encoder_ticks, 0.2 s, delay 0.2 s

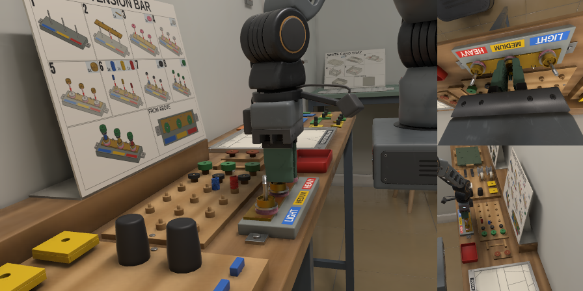R joints -55 30 111 0 40 56, 304 350 47, 0 0 -100, 2 100 0, 13. Torso joints 483. Camera 182 906 202, 36 -91 -19, -93 -35 -8
1421,2387,3310,2048,2498,2688,13,483

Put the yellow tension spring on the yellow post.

1422,2388,3310,2048,2497,2687,28,483
